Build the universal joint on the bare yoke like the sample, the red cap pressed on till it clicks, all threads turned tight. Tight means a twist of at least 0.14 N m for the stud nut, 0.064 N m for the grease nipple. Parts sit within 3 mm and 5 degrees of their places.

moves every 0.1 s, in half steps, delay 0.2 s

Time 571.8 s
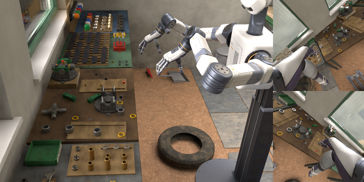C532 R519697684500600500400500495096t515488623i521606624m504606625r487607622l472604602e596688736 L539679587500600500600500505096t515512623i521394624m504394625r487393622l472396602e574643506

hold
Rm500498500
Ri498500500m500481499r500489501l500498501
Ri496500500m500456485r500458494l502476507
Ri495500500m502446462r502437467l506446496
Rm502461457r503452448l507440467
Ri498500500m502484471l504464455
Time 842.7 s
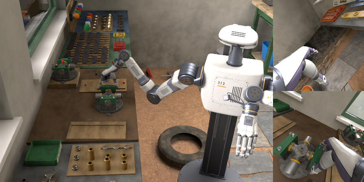C532 R453746660501597474400500496063t515493625i515598626m506545563r490543556l478542551e529757655 L606716491500600500532500595096t515512623i521394624m504394625r487393622l472396602e694680494

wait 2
R500498500t501524503i501477502
Rt500499500i500499500
Rt500498500i500502500
Rt500497499i500503499
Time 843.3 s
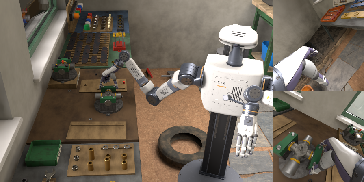C532 R453747660501597474400500496064t515493624i515598626m506545563r490543556l478542551e528758653 L606716491500600500532500595096t515512623i521394624m504394625r487393622l472396602e694680494

hold
hold
hold
Ri500501500
R502502500500500500500
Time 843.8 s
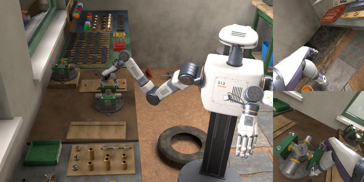C532 R453746660501597474400500496070t515489623i515601625m506545563r490543556l478542551e528758653 L606716491500600500532500595096t515512623i521394624m504394625r487393622l472396602e694680494

hold
Ri500501500
Rt500501500
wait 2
Rt500499500i500501500m500499504r500499502l500500502
Rm500499506r500498506l500499503
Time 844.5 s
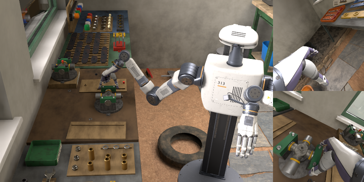C532 R453746660501597474400500496069t515490623i515603625m506545563r490543556l478542551e528758653 L606716491500600500532500595096t515512623i521394624m504394625r487393622l472396602e694680494

Ri500501500m500500506l501498506
Rm500500506
Rr500500502l501499504
Ri500501500m500499503r500500502l500500502
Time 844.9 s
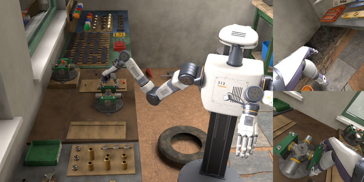C532 R453746660501597474400500496071t515489623i515604624m506544569r490541562l479540556e528758653 L606716491500600500532500595096t515512623i521394624m504394625r487393622l472396602e694680494

Rm500500502r500500502l500500502
Rr500500502
Rm500500501r500500502
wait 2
R500492500
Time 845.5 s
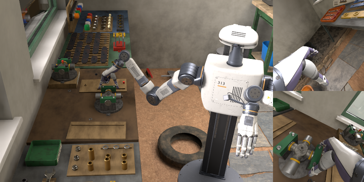C532 R453746660501597474400500496070t515489623i515603624m506544574r490541566l479539559e528758653 L606716491500600500532500595096t515512623i521394624m504394625r487393622l472396602e694680494

R500482500e503488518
R502470500e506480533
R502462502e505474539
R504466502e504476532
R504474502e504482524
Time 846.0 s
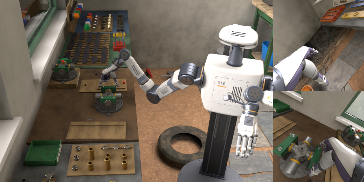C532 R453743660501597474400500496070t515489623i515603625m506543574r490541566l479539559e528756657 L606716491500600500532500595096t515512623i521394624m504394625r487393622l472396602e694680494

hold
R500496500
hold
hold
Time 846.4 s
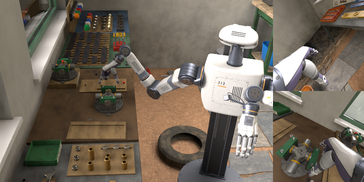C532 R454737660501597474400500496070t515489623i515603625m506543574r490541566l479539559e529752662 L606716491500600500532500595096t515512623i521394624m504394625r487393622l472396602e694680494

hold
hold
R500502500
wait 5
Ri500502499
Rt500499500
hold
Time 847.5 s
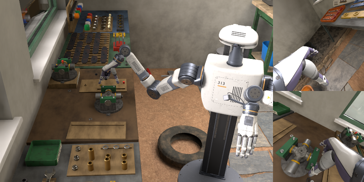C532 R454738660501597474400500496070t515489623i515603625m506543574r490541566l479539559e529752662 L606716491500600500532500595096t515512623i521394624m504394625r487393622l472396602e694680494

hold
hold
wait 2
R497504516502506500500t500513501i500489500
R491512533504516500500t500514501
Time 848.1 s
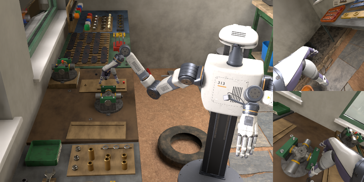C532 R454738660501597474400500496070t515488623i515601625m506543574r490541566l479539559e529752662 L606716491500600500532500595096t515512623i521394624m504394625r487393622l472396602e694680494

R486520557506528500500t500512500i500490498
R482528577510538499500t500508496i500490486
R479532591512544499500t500511489i500488482e508500505
R477534594512546497500t501511483i501491486e502500502
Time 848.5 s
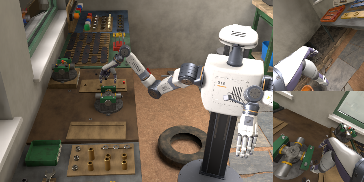C532 R451741669498597478401500511048t515503624i515588624m506543574r490541566l479539559e531752663 L606716491500600500532500595096t515512623i521394624m504394625r487393622l472396602e694680494

R475534596512548497500t501509487i502490495
R474534600512550495500t501511493
R474534600510550495500t500509498
R474534598510548495500t499502499i500496499
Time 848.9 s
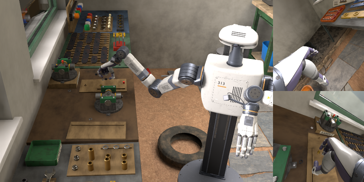C532 R446748690494599487410500543027t517517608i517573608m506543574r490541566l479539559e532751664 L606716491500600500532500595096t515512623i521394624m504394625r487393622l472396602e694680494

R475536594511548493500t500506497i501490496m500500498r500500498l500500498
R475534592511546491500t501500500i499500500m500500501r500499500l500499500
R478536579509540493500t501500500i500502501m500500501r500500501l500500501
R481534563508532495500t500499501i499505502
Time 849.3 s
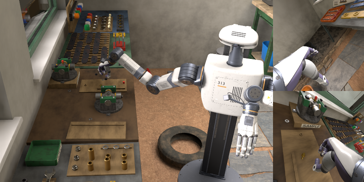C532 R441755711497600495430501572014t516525605i518564606m506543573r490540565l478539558e528746667 L606716491500600500532500595096t515512623i521394624m504394625r487393622l472396602e694680494

R489528535506518498500
R495518516504508500500t500501500
R498510504
R498504500500500500500
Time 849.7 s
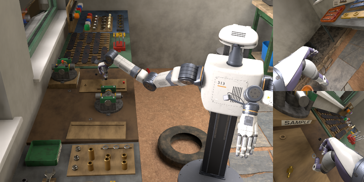C532 R438762722500600500445500584017t517524606i517569608m506543574r490540566l478539560e523741668 L606716491500600500532500595096t515512623i521394624m504394625r487393622l472396602e694680494

hold
hold
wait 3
R502512500
R502524498
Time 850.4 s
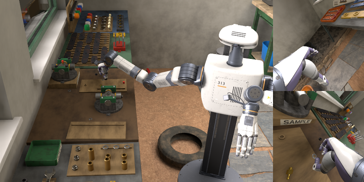C532 R438763722500600500446500584017t517525606i517569608m506543574r490540566l478539560e523741668 L606716491500600500532500595096t515512623i521394624m504394625r487393622l472396602e694680494

R502530498
R500528498
R500522500
R500514500
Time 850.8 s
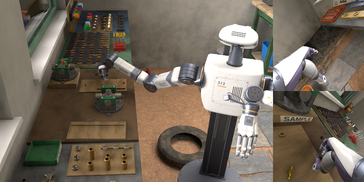C532 R439768722500600500446500584017t517525606i517569608m506543574r490540566l478539560e524743667 L606716491500600500532500595096t515512623i521394624m504394625r487393622l472396602e694680494

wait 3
R500504502
hold
R502504500
hold
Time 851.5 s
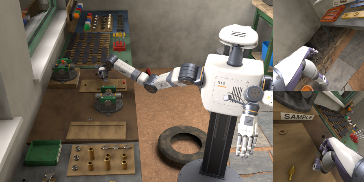C532 R438770722500600500445500584017t517525606i517569608m506543574r490540566l478539560e524744666 L606716491500600500532500595096t515512623i521394624m504394625r487393622l472396602e694680494

R500504500
Rt500499501
Rt500504501i500495500
hold
Ri501495500
Rt500503500i500500499
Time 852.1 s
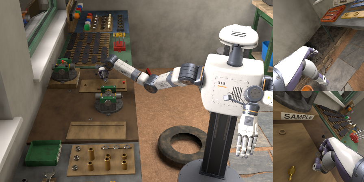C532 R439770722500600500445500584015t517526606i517568608m506543574r490540566l478539560e524744666 L606716491500600500532500595096t515512623i521394624m504394625r487393622l472396602e694680494

Ri500500499
Rt500502500
Rt501503500
hold
Rt500503500
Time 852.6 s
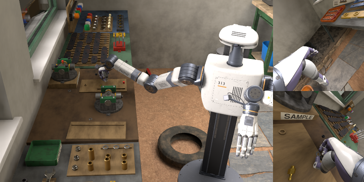C532 R439770722500600500446500584009t517531606i517566607m506543574r490540566l478539560e524744666 L606716491500600500532500595096t515512623i521394624m504394625r487393622l472396602e694680494

Rt500502501
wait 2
Rt500498500i500498500
Rt501501499i501496499m500500498r500500498l501500498
Rt501503498i501494498m500500497r500500497
Rm500500497r500500497l501500497
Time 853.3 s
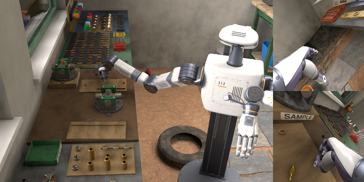C532 R439770722500600500446500584007t517533606i517566608m506543574r490540566l478539560e524744666 L606716491500600500532500595096t515512623i521394624m504394625r487393622l472396602e694680494

Rt500504499i501494498m500500497r500500497
Rm500500497r500500497l501500497
Rm500500497r500500497
Rm500500497r500500497l500500498
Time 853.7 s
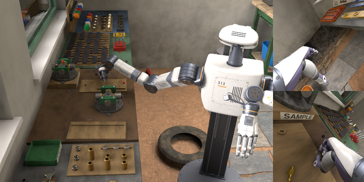C532 R439770722500600500446500584005t518534605i518564607m506544570r490540562l479539557e524744666 L606716491500600500532500595096t515512623i521394624m504394625r487393622l472396602e694680494

Rm500500497r500500497l500500498
hold
R500498500m500500497r500501498l500501498
R500490500
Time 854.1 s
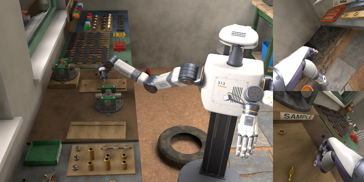C532 R439770722500600500446500584005t518534605i518564608m506544566r490540559l479539554e524744666 L606716491500600500532500595096t515512623i521394624m504394625r487393622l472396602e694680494

R500476494500498500500
R501462484500494500500t501505498i501494498m500501499r499501499l500501499
R505454458500486500500
R507454430500476500500
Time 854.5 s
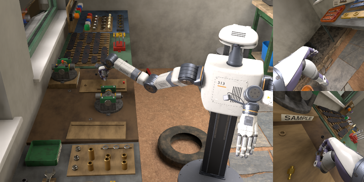C532 R439767721500600500445500583005t518533606i518563607m507544564r490541557l479540552e524743666 L606716491500600500532500595096t515512623i521394624m504394625r487393622l472396602e694680494

R509458410500468500500t500506497r500501499l500501499
R508460398500462500500
R508462392498460500500
R510460390498460500500
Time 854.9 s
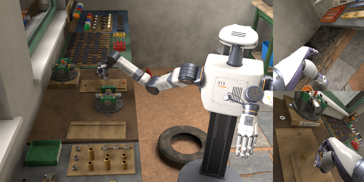C532 R440758706499600500430499572006t518533606i518563607m506545563r490542556l478542551e527747666 L606716491500600500532500595096t515512623i521394624m504394625r487393622l472396602e694680494

R510460392498462498500
R510460392498462498500e493508485
R508460392498460500500
R508464396498462500500
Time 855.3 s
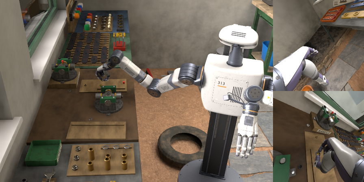C532 R442749683500600500413500549006t518533606i518563608m506545563r490542556l478542551e529750664 L606716491500600500532500595096t515512623i521394624m504394625r487393622l472396602e694680494

R507474412500468500500
R505486432498474500500
R503498460498484500500
R501506484
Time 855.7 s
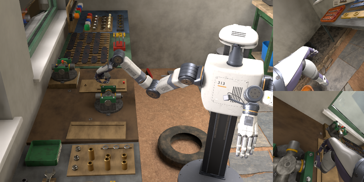C532 R444743663499600500403499526006t518533606i518563608m506545563r490542556l478542551e527751662 L606716491500600500532500595096t515512623i521394624m504394625r487393622l472396602e694680494

hold
hold
Rt501507496i501495498r500501500
hold
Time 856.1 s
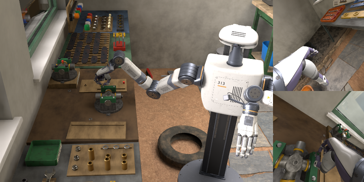C532 R444743660500600500402500521006t518533606i518563608m506545563r490542556l478542551e527752661 L606716491500600500532500595096t515512623i521394624m504394625r487393622l472396602e694680494

hold
hold
hold
R502504500496500500500
R502510500494500500500
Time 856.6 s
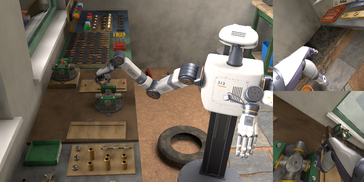C532 R444743660500600500402500521006t518534606i518563608m506545563r490543556l478542551e527752661 L606716491500600500532500595096t515512623i521394624m504394625r487393622l472396602e694680494

R502512500
R500512500e503508492
R500508500
hold
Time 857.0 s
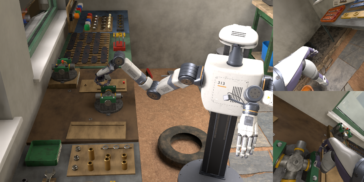C532 R445745660500600497402500521006t518533606i518563608m506545563r490543556l478542551e528753661 L606716491500600500532500595096t515512623i521394624m504394625r487393622l472396602e694680494

hold
hold
R500506498
R500510498
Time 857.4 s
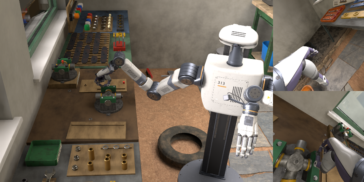C532 R445746660500600497402500521006t518533606i518563608m506545563r490543556l478542551e528753660 L606716491500600500532500595096t515512623i521394624m504394625r487393622l472396602e694680494

hold
R498502500
Ri500496499
hold
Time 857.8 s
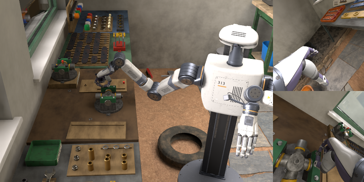C532 R445747660500600497402500521006t518533606i518563608m506545563r490543556l478542551e529754660 L606716491500600500532500595096t515512623i521394624m504394625r487393622l472396602e694680494

Rt501505497i500497499
Rt500502499i500499500
Rt500499500i500501500
Rt500497500i500503500
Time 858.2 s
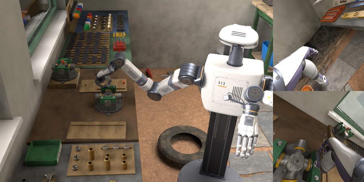C532 R445747659500600497402500521006t518533606i518563608m506545563r490543556l478542551e529754660 L606716491500600500532500595096t515512623i521394624m504394625r487393622l472396602e694680494

Rt500495501i500505500
Rt500496500
hold
hold
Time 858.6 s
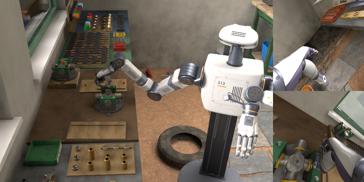C532 R445747659500600497402500521011t517530606i518567607m506545563r490543556l478542551e529754660 L606716491500600500532500595096t515512623i521394624m504394625r487393622l472396602e694680494

Ri500499500
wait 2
R500490500
R500476500
R500458502t500499500m500499504r500498504l500498503
R500446502i500501500m500500506r500499503l500499503
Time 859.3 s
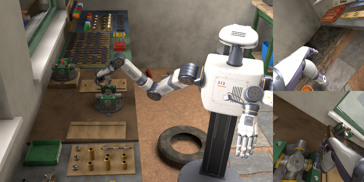C532 R445746660500600497402500521013t518528606i518567607m506545563r490543556l478542551e528754660 L606716491500600500532500595096t515512623i521394624m504394625r487393622l472396602e694680494

R500444500t500498500m500500506r500498507l501498506
R500456500t500499501m500500506l501499504
R500476500m500499505r500500504l500500503
Rr500500502l500500502e499492508
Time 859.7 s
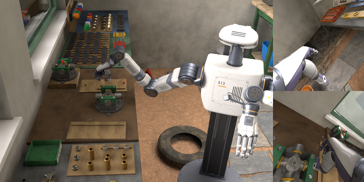C532 R445735660500600497402500521014t518527606i518568607m506544570r490541562l478540556e524748662 L606716491500600500532500595096t515512623i521394624m504394625r487393622l472396602e694680494

Rr500500502
Ri499500500
Rl501500501 B500500499
B501499493
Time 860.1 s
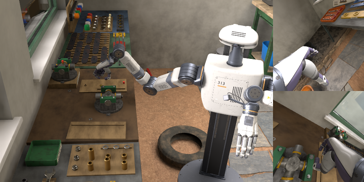C532 R445733660500600497402500521014t518527607i518568607m506543574r490541565l478540558e522746663 L606716491500600500532500595096t515512623i521394624m504394625r487393622l472396602e694680494

B502496481
R500500500l500499501 B502493467
B503491455
B505490445
